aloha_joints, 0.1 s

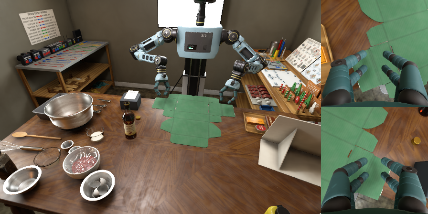R joints 29 63 -46 130 42 -71 123, 463 -205 987, 51 13 -85, 41 -91 10, 27, tips 19 -22 131, 19 22 131, -19 22 131, -19 -22 131. L joints 19 52 -26 120 55 -79 112, 476 210 990, 36 -26 -89, -35 -93 13, 32, tips 18 25 131, 19 -24 131, -19 -24 131, -19 24 131. Torso joints 792. Base. Camera 1476 -7 1581, -81 -17 -56, -20 98 -1
[0.333, 0.903, -0.448, 2.101, 0.959, -1.384, 1.947, 0.29, 0.018, 0.025, 0.131, 0.019, -0.024, 0.131, -0.019, -0.024, 0.131, -0.019, 0.024, 0.131, 0.505, 1.103, -0.810, 2.269, 0.726, -1.232, 2.141, 0.24, 0.019, -0.022, 0.131, 0.019, 0.022, 0.131, -0.019, 0.022, 0.131, -0.019, -0.022, 0.131, 0.792, 0.000, 0.000, 0.000]

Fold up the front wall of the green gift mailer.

[0.345, 0.855, -0.329, 1.799, 1.387, -1.319, 1.578, 0.32, 0.018, 0.026, 0.131, 0.019, -0.026, 0.131, -0.019, -0.026, 0.131, -0.019, 0.026, 0.131, 0.333, 1.271, -0.885, 2.414, 0.268, -0.934, 2.062, 0.26, 0.019, -0.023, 0.131, 0.019, 0.023, 0.131, -0.019, 0.024, 0.131, -0.019, -0.023, 0.131, 0.792, 0.000, 0.000, 0.000]
